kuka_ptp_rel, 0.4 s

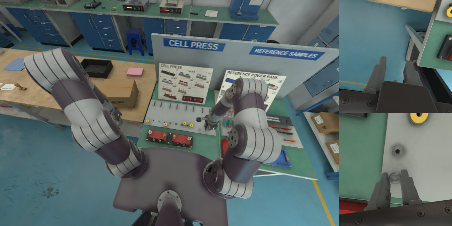R joints 2 30 42 97 -1 11 70, 393 -201 875, 1 -1 -100, 94 34 1, 23. L joints 43 20 16 125 0 19 -44, 281 393 992, 0 0 -100, -3 -100 0, 35. Torso joints 777. Base. Camera 10 12 1639, 52 9 -85, 16 -99 0

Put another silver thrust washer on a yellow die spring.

R: PTP_REL {A1 -12.65, A2 -10.91, A3 -0.29, A4 9.36, A5 -0.15, A6 1.93, A7 12.79}
R: GRIP(19.0)
L: PTP_REL {A1 -0.08, A2 0.02, A3 -0.02, A4 -0.04, A5 -0.06, A6 0.05, A7 0.13}
